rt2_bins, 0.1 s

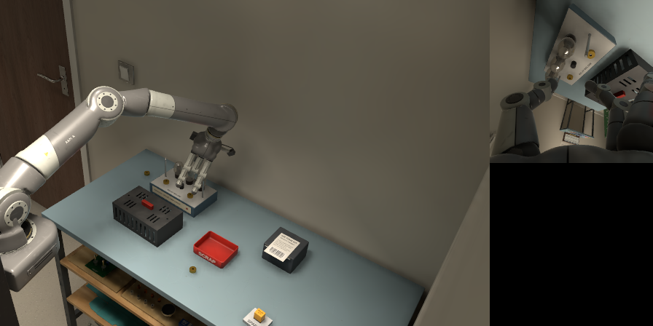R 716 -234 188, 9 41 -91, -96 -20 -19, 51, tips 0 -38 176, 30 125 157, 0 36 178, -30 123 158. Base. Camera -629 -861 1272, 77 25 -58, 37 -93 9

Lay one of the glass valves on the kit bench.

0 136 124 122 135 139 103 170 128 128 128 128 128 128 128 128 128 128 128 128 128 128 128
